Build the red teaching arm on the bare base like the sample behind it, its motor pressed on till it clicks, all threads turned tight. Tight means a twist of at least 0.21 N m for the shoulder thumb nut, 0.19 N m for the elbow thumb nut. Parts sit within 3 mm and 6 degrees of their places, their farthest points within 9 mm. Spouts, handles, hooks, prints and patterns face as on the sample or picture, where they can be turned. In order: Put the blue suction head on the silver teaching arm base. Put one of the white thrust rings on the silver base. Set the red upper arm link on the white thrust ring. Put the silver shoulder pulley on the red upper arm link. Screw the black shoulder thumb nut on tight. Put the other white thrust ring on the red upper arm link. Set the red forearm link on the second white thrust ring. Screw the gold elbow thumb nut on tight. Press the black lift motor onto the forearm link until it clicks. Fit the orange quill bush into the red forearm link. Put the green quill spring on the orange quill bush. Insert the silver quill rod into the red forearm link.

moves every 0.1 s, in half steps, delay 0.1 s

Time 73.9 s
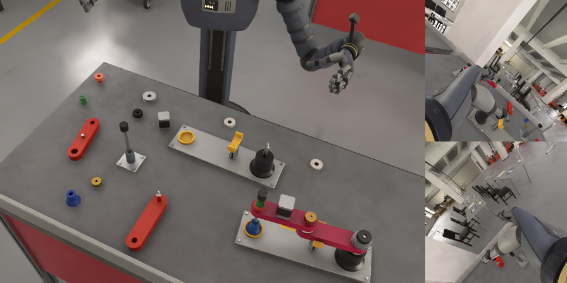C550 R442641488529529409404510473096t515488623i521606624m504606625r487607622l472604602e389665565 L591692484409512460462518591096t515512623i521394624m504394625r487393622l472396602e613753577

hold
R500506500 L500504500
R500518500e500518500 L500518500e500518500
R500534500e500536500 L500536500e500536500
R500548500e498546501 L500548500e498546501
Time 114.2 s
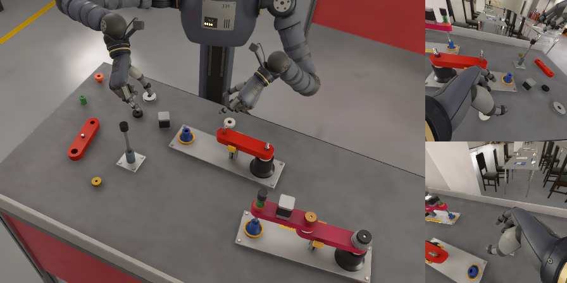C550 R457705459565573478467501406039t515510624i515584626m506544574r490540566l479540560e391691559 L518740499427567515521500598045t515495624i515412626m506457574r490460566l479461559e603766550

R464492478492488484500 L403520542499518498500
R485496491496492491500 L402522540499518498500
R496498498498496494500 L403524542500516500500
R500502500499498498500e499496503 L401522543500516500500e439506490
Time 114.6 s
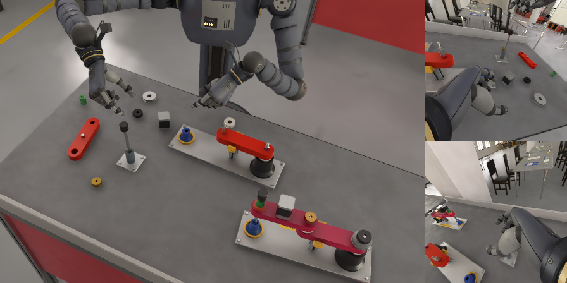C550 R451703455574565481475500403040t515509624i515584626m506544575r490540566l479539560e390694560 L499745507430568523532500595045t515495624i515412626m506457574r490460566l479461559e593768547

L401524543499516498500e460486471
L403526542499516498500e476468453
L407532540499518498500e470472458
L410534538499518498500e450488478
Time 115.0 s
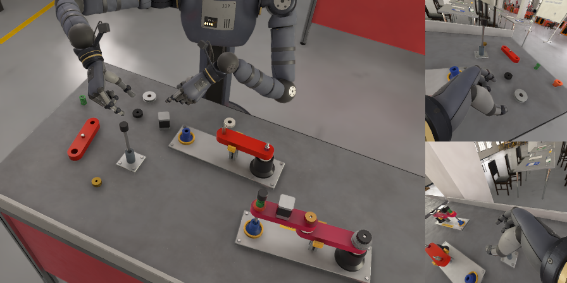C550 R450703455574564481476500403040t515509624i515584626m506544575r490540566l479539560e390694560 L477750517435569532544500590045t515495624i515412626m506457574r490460566l479461559e583765541

L422534534500516500500e447500496
L439532528500512500500
L465524516500508500500
L486516507500504500500
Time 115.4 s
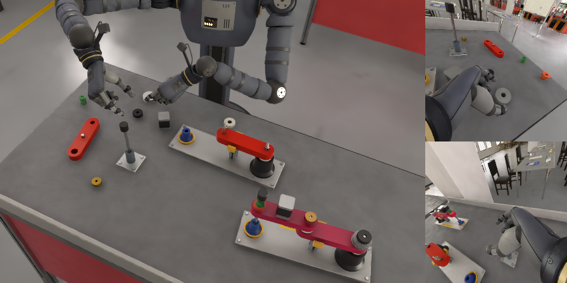C550 R450703455574564481476500403040t515509624i515584626m506544575r490540566l479539560e390694560 L460758525440570539555500584045t515495624i515412626m506457574r490460566l479461559e572764539

L497508502500502500500
hold
hold
L497510502t500497500i500502500
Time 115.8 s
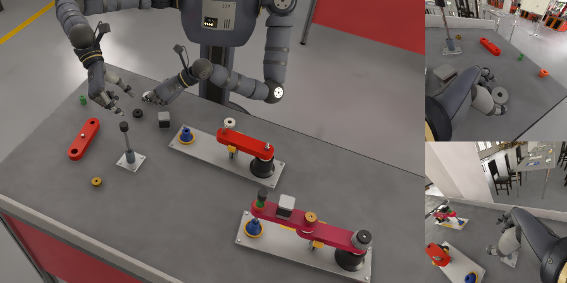C550 R451703455574564481476500403040t515509624i515584626m506544575r490540566l479539560e390694560 L458760526441570541557500582045t515495624i515412626m506457574r490460566l479461559e571765539

L494522506t500495500i500504500
L493524507
L493518504t500496500i500504500
L497510502t500496500i500504500
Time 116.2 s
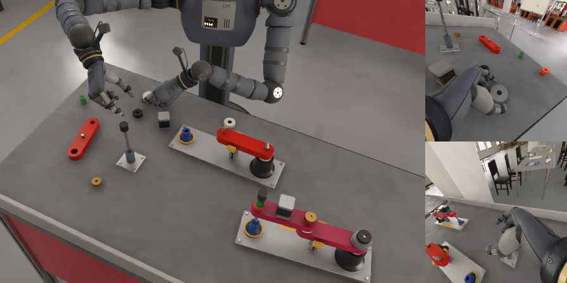C550 R451703455574564481476500403040t515509624i515584626m506544575r490540566l479539560e390694560 L456764527441570541557500582039t515491624i515416626m506457574r490460566l479461559e571766542

L498506501i500504500
Lt500497500i500504500
Lt500497500i500505500
Lt500496500i500505500
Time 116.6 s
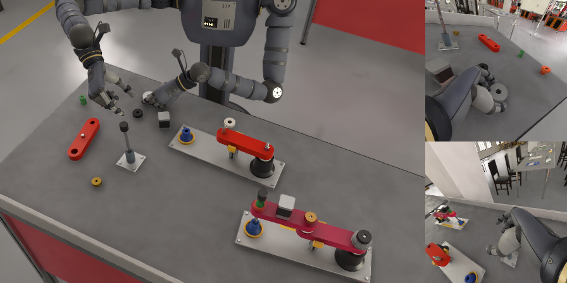C550 R451703455574564481476500403040t515509624i515584626m506544575r490540566l479539560e390694560 L456765527441570541557500582034t516487624i515420626m506457574r490460566l479461559e571766542

Li500506500
Lt500496500i500506500
Lt499497499i500503499
Lt500492499i501508498m500500498r500500498l500500499
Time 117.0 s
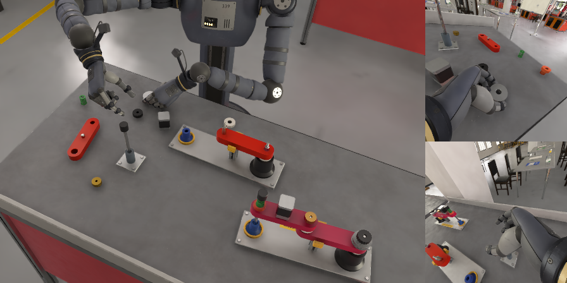C550 R451703455574564481476500403040t515509624i515584626m506544575r490540566l479539560e390694560 L456765527441570541557500582029t516485625i515425626m506457574r490460566l479461559e571766542

Lt500486498i501513497m500500497r500500497l500500497
Lt500485498i501513498m500500497r500500497l501500497
Lt500485498i501513498m500500497r500500497
L500496500m500500497r500500497l501499498
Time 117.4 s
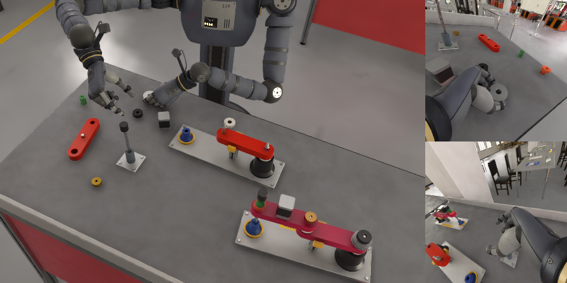C550 R451703455574564481476500403040t515509624i515584626m506544575r490540566l479539560e390694560 L456765527441570541557500582025t516483624i515428625m506456571r490460563l479461557e571766542

L503480501500494500500i502514497m500500497r500500497l500500498
L506456498501490502500m500500497r500500497l500500498
L514434493500486500500t501488498i501512498m500500497r500499497l500500498
L525418484500480500500t502486498i501513498m500500497l500499498
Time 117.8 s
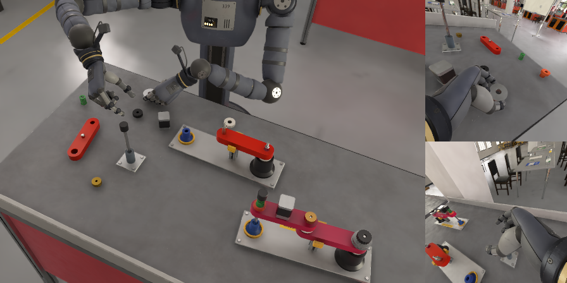C550 R451703455574564481476500403040t515509624i515584626m506544575r490540566l479539560e390694560 L457759526438569538552500585025t515483624i515428625m506456567r490460559l479461554e569765541

L539414472500476500500m500500497r500499498l500499498
L551418464500476500500i502514497m500499498e506468465
L560428456500476500500m500499498r499499499l500499499e534450446
L566438452500476500500e559434437
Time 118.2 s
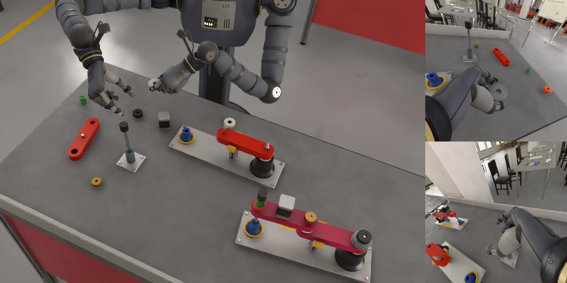C550 R450703455574564481476500403040t515509624i515584626m506544575r490540566l479539560e390694560 L466741519433569526536500593026t516483624i515428625m506456564r490459557l479459552e571758533

L573446447500476500500e566436447
L575452443500476500500t501485497r500499499l500499499e559452466
L577460442502476499500
L577464442502478499500
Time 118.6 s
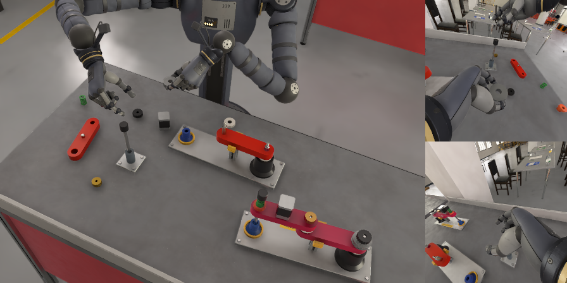C550 R451703455574564481476500403040t515509624i515584626m506544575r490540566l479539560e390694560 L482729507429569513518500598026t516483624i515428625m506455563r490458556l478458551e584748525

L579470441500478500500
L580474440500478500500
L582478439500478500500
L581482437499476498500
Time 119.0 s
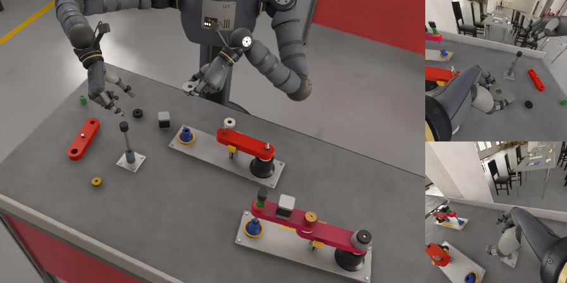C550 R451703455574564481476500403040t515509624i515584626m506544575r490540566l479539560e390694560 L497723495428569503503499600026t516482624i515428625m506455563r490458556l478458551e593745525

L581486437499476498500e552484509
L582488439500476500500e551484512
L582490439500476500500
L582496439500476500500
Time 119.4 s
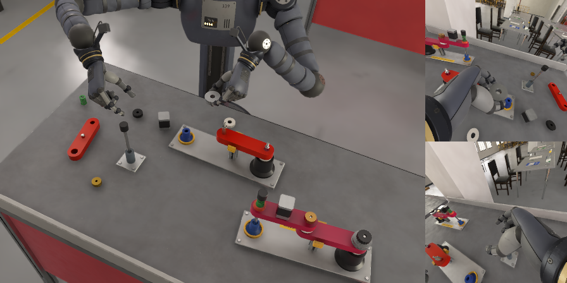C550 R451703455574564481476500403040t515509624i515584626m506544575r490540566l479539560e390694560 L515720481429569489485500599026t516482624i515428625m506455563r490458556l478458551e604742527

L581498437500476500500
L583502436500476500500
L582506439499476498500
L582510439499474498500
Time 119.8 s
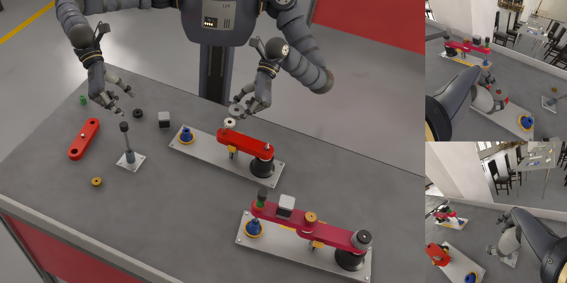C550 R451703455574564481476500403040t515509624i515584626m506544575r490540566l479539560e390694560 L536720464432569475465499594026t516482624i515428625m506455563r490458556l478458551e613740531

L580518440500472500500
L574524445500474500500e523500516
L555526459500478500500
L531526475498484501500
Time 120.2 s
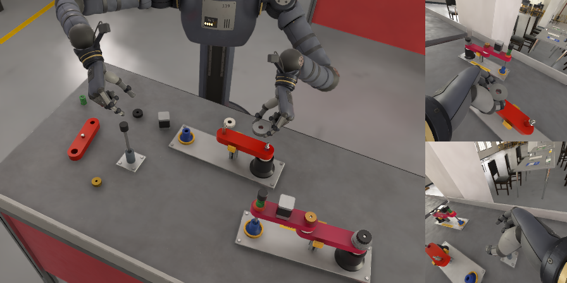C550 R451703455574564481476500403040t515509624i515584626m506544575r490540566l479539560e390694560 L553724451439570463448499585026t516482624i515428625m506455563r490458556l478458551e618740534

L514520488499488498500
L503512498
L498506501500498500500
hold
